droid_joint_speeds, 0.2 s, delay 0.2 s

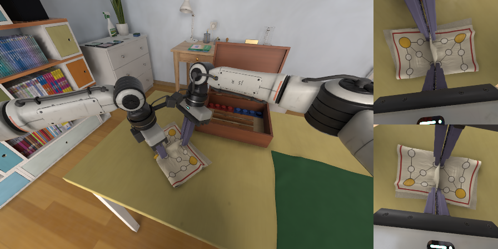R joints 92 10 -95 64 -72 82 -73, 514 10 20, -15 22 -97, 82 58 0, 4. L joints 85 35 -85 106 84 -83 16, 458 87 19, 10 -15 -98, -82 -58 0, 3. Torso joints 215. Base. Head 0 42. Camera 154 0 431, 74 0 -67, 0 -100 0

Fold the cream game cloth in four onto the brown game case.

[0.07, 0.01, 0.04, 0.01, 0.04, 0.07, 0.02, 1.00, 0.07, 0.00, 0.06, 0.01, 0.08, -0.08, 0.01, 1.00, 0.001, 0.000, 0.000, 0.00, 0.00, 0.00]
